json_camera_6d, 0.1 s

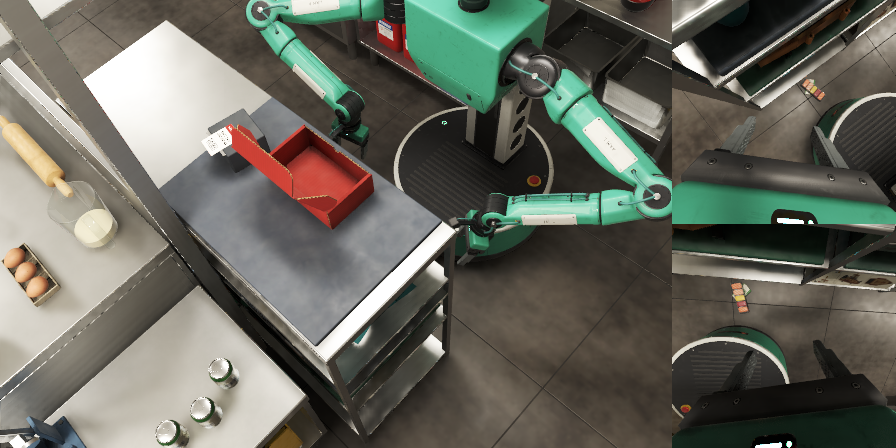R 49 -242 2006, 5 51 86, -85 -43 30, 84. L 359 68 1773, -27 49 83, 3 -86 52, 81. Base. Camera 2161, -14 -51 -85
{"right": {"position": [0.049, -0.242, 2.006], "rotation": [-0.517, 0.750, -0.413, -0.855, -0.426, 0.297], "gripper": 0.084}, "left": {"position": [0.359, 0.068, 1.773], "rotation": [-0.962, -0.166, -0.216, 0.032, -0.856, 0.516], "gripper": 0.081}, "base": [0.000, 0.000, 0.000]}

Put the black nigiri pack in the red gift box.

{"right": {"position": [0.051, -0.231, 2.026], "rotation": [-0.516, 0.750, -0.413, -0.855, -0.425, 0.297], "gripper": 0.084}, "left": {"position": [0.362, 0.080, 1.792], "rotation": [-0.962, -0.166, -0.215, 0.032, -0.856, 0.516], "gripper": 0.081}, "base": [0.000, 0.000, 0.000]}
